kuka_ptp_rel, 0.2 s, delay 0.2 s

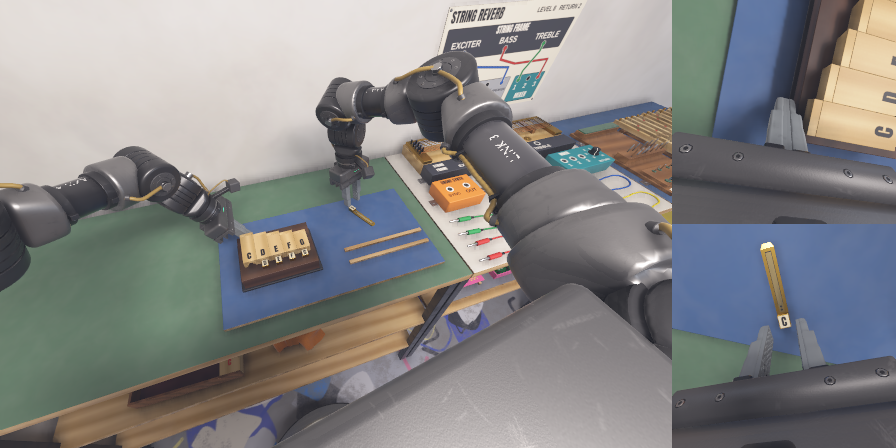R joints 95 20 -122 57 -74 23 107, 618 -312 57, -13 -5 -99, -34 94 0, 28. L joints 88 7 -110 61 -48 25 -123, 621 -4 47, -5 -47 -88, -100 10 0, 0. Torso joints 760. Base. Camera 121 -33 603, 59 -27 -76, -42 -91 0

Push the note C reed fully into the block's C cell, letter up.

R: PTP_REL {A1 -1.13, A2 -0.28, A3 -0.10, A4 -0.74, A5 0.74, A6 -0.38, A7 -0.29}
L: PTP_REL {A1 0.00, A2 0.06, A3 0.02, A4 0.10, A5 0.01, A6 -0.04, A7 0.01}
L: GRIP(0.2)
